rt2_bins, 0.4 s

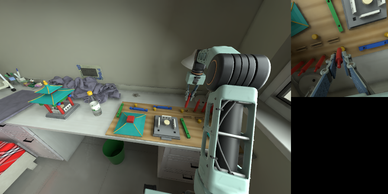R 602 -73 173, 0 0 -100, -1 100 0, 18. Base. Camera 6 148 589, 79 12 -59, 15 -99 0

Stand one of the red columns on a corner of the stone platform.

0 73 181 143 128 128 128 254 128 128 128
